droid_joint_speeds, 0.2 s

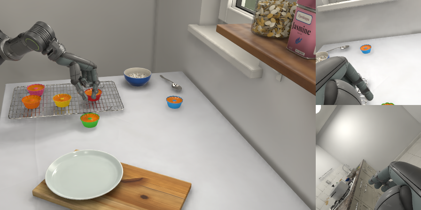R joints -13 55 124 -22 -42 162, 577 -537 330, 93 35 -7, 35 -94 1, 114, tips 18 -13 147, 25 124 148, 5 125 149, -15 125 145, -33 123 122. L joints -2 28 122 0 -84 80, 540 452 94, 37 -20 -91, -47 -88 0, 3, tips 18 -41 148, 19 -70 149, 7 -52 88, -12 -48 79, -25 -47 71. Torso joints 785. Camera 1208 -381 629, -39 79 -47, 88 46 5

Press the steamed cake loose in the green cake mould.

[0.00, 0.00, 0.00, 0.00, 0.00, 0.00, 0.00, 0.000, 0.000, 0.000, 0.000, 0.000, 0.000, 0.000, 0.000, 0.000, 0.000, 0.000, 0.000, 0.000, 0.000, 0.000, 0.02, -0.07, -0.04, -0.05, 0.02, -0.04, 0.98, 0.000, 0.000, 0.000, 0.000, 0.000, 0.000, 0.000, 0.000, 0.000, 0.000, 0.000, 0.000, 0.000, 0.000, 0.000, 0.000]
